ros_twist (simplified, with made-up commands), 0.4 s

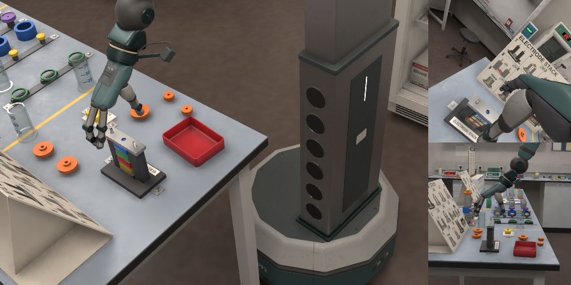R 1 644 1008, 0 0 -100, -7 100 0, 96, tips 15 -11 123, 21 105 124, 4 103 126. Base. Camera -850 1093 1826, 56 -46 -69, -70 -71 -10

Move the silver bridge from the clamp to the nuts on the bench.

twist: {linear: {x: -0.001, y: 0.000, z: -0.010}, angular: {x: 0.00, y: 0.00, z: 0.00}}
gripper: {position: 0.075}
thumb: {thumb_x: 0.000, thumb_y: 0.041, thumb_z: 0.002}
index: {index_x: 0.000, index_y: -0.031, index_z: 0.002}
middle: {middle_x: 0.000, middle_y: -0.032, middle_z: 0.000}
cmd_vel: {linear: {x: 0.000, y: 0.000}, angular: {z: 0.000}}
